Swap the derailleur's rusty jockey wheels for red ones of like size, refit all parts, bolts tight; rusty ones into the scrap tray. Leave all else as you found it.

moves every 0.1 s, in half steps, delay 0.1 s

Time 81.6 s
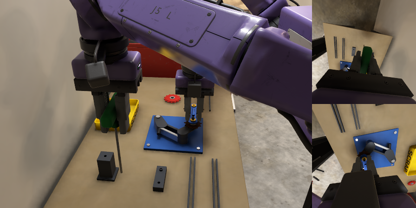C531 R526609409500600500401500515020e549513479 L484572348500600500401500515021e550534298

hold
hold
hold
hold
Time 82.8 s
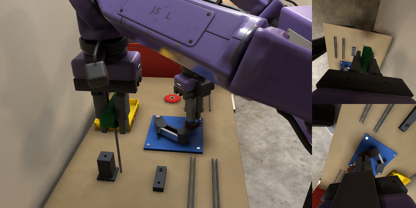C531 R526609409501600501421501438007e544522485 L484572348500600500401500515021e550534298

R500498500498352501500
R500498500498350501500e477564527
R500498500498350501500
R500498500500350500500
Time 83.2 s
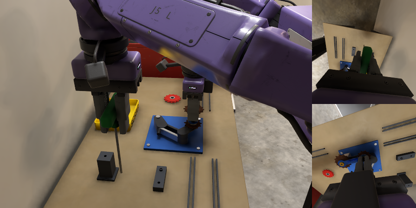C531 R526609409500600501487501401007e540531489 L484572348500600500401500515021e550534298

R500498500500350500500e483560518
R500498500500350500500
R500498500499352498500
R500498500499352498500e487558512
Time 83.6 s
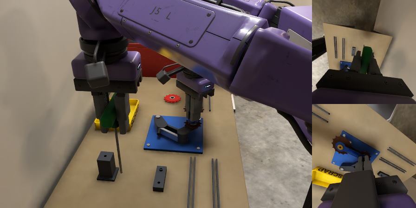C531 R526609409500600501562501421007e537540491 L484572348500600500401500515021e550534298

R500498500499358498500
R501500502500394500500
R500498500500436500500
hold
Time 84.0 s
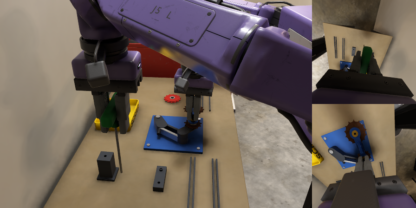C531 R526609409500600500598500478007e535548493 L484572348500600500401500515021e550534298

R500496500
hold
hold
hold
R501494502
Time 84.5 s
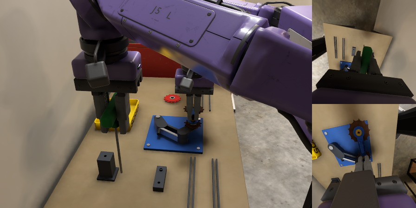C531 R526608409500600500599500485007e535549493 L484572348500600500401500515021e550534298

R500484500500504500500
R499466496500522500500
R493452488500546500500e505458486
R485454469500582500500e502446469
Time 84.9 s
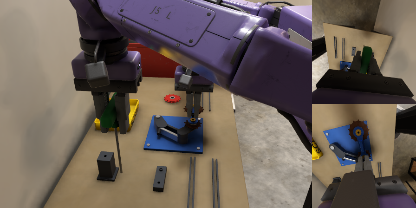C531 R526606409500600500598500480007e535547493 L484572348500600500401500515021e550534298

R474466452500612500500e497442450
R466488438500632500500e494442432
R462506431500642500500e493446420
R460518430500644500500e494452415
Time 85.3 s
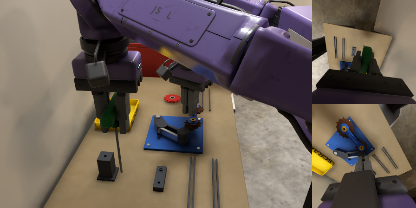C531 R522601402501600500573500431007e535539486 L484572348500600500401500515021e550534298

R460524430500646503500e497456412
R460526430500648503500e500460410
R460526430500648503500e504464408
R460526430498648501500e507468405
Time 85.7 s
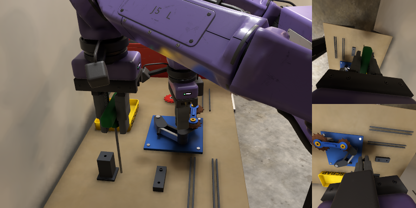C531 R517604392500600501505501400007e534532473 L484572348500600500401500515021e550534298

R460526430500648500500e512472402
R460526430500648500500e515478399
R460526430500648500500e517486395
R460526430500648503500e518494397
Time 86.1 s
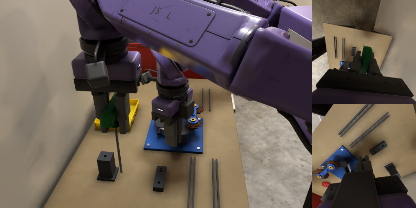C531 R511609381501600500433501426007e536527458 L484572348500600500401500515021e550534298

R460526430500644503500
R462524431500630503500
R464522437498608501500
R475516453498574501500
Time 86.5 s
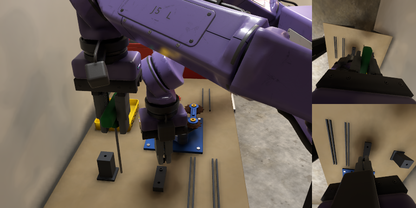C531 R505612370500600500400500490007e539527443 L484572348500600500401500515021e550534298

R485510474
hold
hold
hold
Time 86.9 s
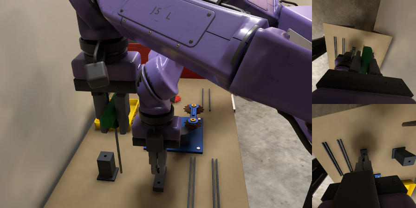C531 R502614366500600500401500514007e540529435 L484572348500600500401500515021e550534298

R500500500
R500502500
R500514500
R500526500502500499500
R500538500
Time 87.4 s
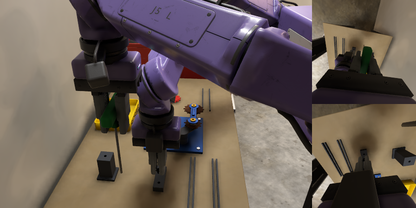C531 R502615366500600500401500515007e540530435 L484572348500600500401500515021e550534298

R500542500
R500534500
R500522500
R501514502
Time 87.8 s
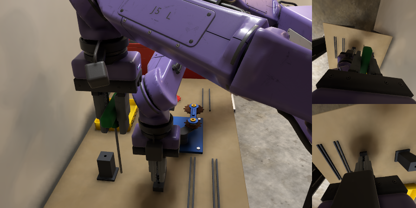C531 R502620366500600500401500515007e539532433 L484572348500600500401500515021e550534298

hold
hold
R500502500
hold
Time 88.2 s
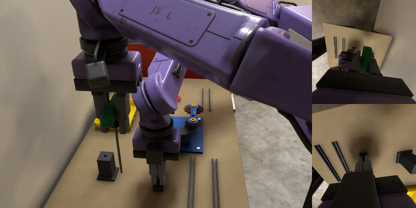C531 R502622366500600500401500515007e539533433 L484572348500600500401500515021e550534298

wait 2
R500504500
R500506500
R500508500
R500506500500500500513
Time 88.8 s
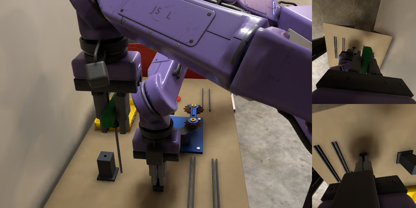C531 R502623366500600500401500515007e539534433 L484572348500600500401500515021e550534298

hold
hold
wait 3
R501492502
R502482503
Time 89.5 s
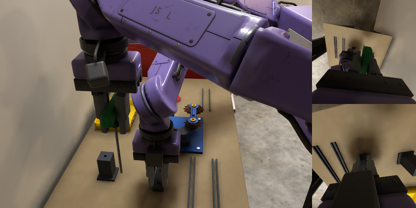C531 R502624366500600500401500515020e539534433 L484572348500600500401500515021e550534298

R507468512
R514458529
R528454559e509440563
R543456588500500500506e514426586
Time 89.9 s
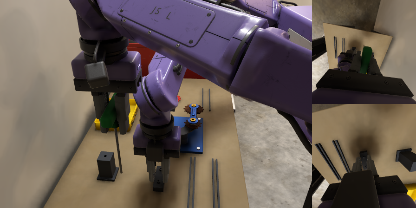C531 R503620367500600500401500515020e540531434 L484572348500600500401500515021e550534298

R554458609e522420603
R561458619e532420611
R563458622e540426615
R565458624
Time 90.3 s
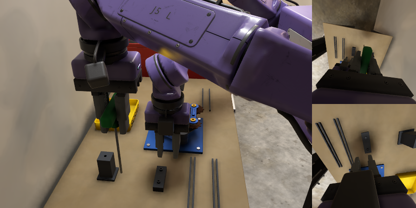C531 R509613381500600500401500515026e542519448 L484572348500600500401500515021e550534298

R565460624
R563460625
R563462625
R562466621
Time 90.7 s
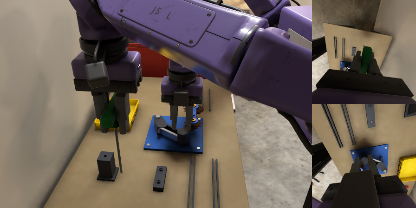C531 R518607400500600500401500515026e550509466 L484572348500600500401500515021e550534298

R551484599e553486595
R538506571e532498566
R521514542
R510514520
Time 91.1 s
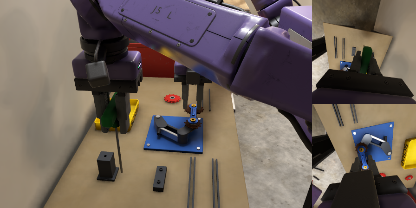C531 R527603416500600500401500515026e559506481 L485572348500600500401500515021e550534298

hold
hold
hold
hold
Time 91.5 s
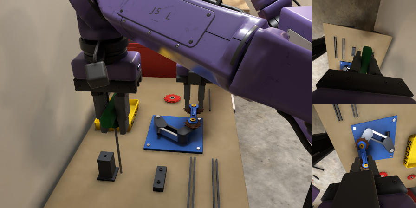C531 R528605419500600500401500515026e559506483 L484572348500600500401500515021e550534298

R500508500
R500518500
R500526500
R500530500
R500524500
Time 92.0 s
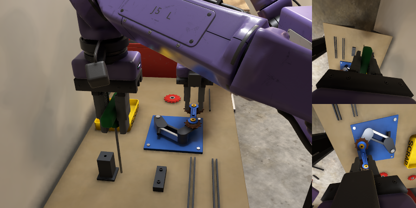C531 R528607419500600500401500515026e558507482 L484572348500600500401500515021e550534298

R500516500
hold
R500504500
hold
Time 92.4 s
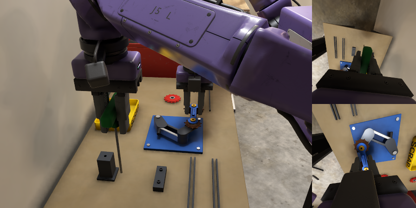C531 R528610419500600500401500515026e557507481 L484572348500600500401500515021e550534298

R500500500498500501474
R500500500
hold
R501500502500500500500
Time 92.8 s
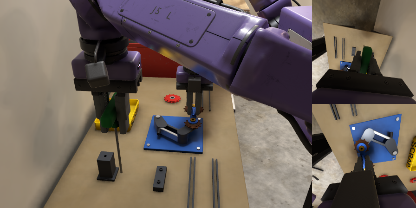C531 R528611419500600500401500515007e557507481 L484572348500600500401500515021e550534298

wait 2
R500496500
R500494500
R500486500
R502480499
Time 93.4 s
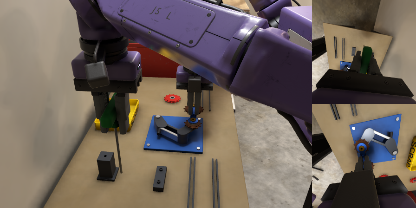C531 R528610419500600500401500515007e557507481 L484572348500600500401500515021e550534298

R509470496
R517464490
R533476481
R547494475
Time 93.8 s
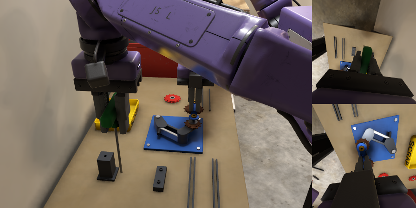C531 R529606418500600500401500515007e560505482 L484572348500600500401500515021e550534298

R555512469
R558524467
R556532468e493494463
R553538471
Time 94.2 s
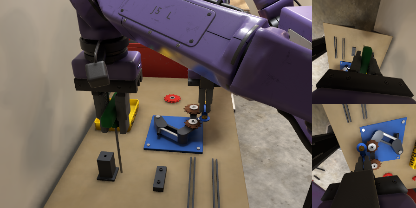C531 R536607414500600500401500515007e561504478 L484572348500600500401500515021e550534298

R547546475
R539554479
R530560483
R522566489
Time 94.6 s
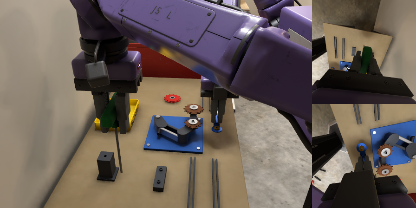C531 R543613410500600500401500515007e559503471 L484572348500600500401500515021e550534298

R512564493
R508558497
R502540499
R500524500500500500519
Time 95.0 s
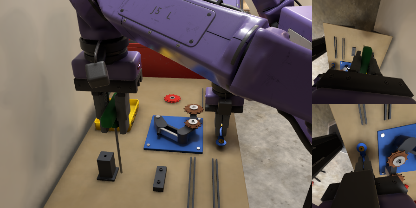C531 R546623409500600500401500515007e556505463 L484572348500600500401500515021e550534298

R500510500
hold
hold
hold
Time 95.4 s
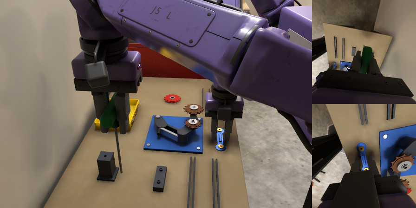C531 R546626409500600500401500515026e555505460 L484572348500600500401500515021e550534298

hold
R500492500
R500482500
R500458500
R500434500500500500540
R498400504500500500540e539480576
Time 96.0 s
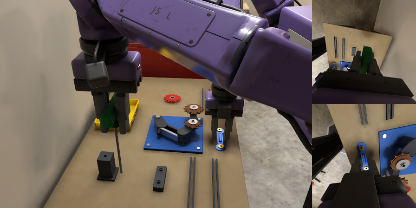C531 R546624409500600500401500515026e556505462 L484572348500600500401500515021e550534298

R493378510500500500534e548480591
R473384535e545492604
R449410563
R428458588
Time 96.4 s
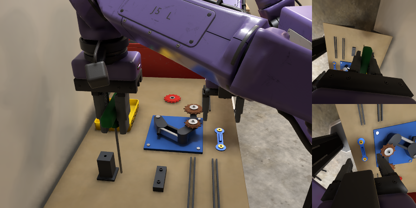C531 R545608410500600500401500515075e562502474 L484572348500600500401500515021e550534298

R417500599
R425528590
R442538570
R465532543
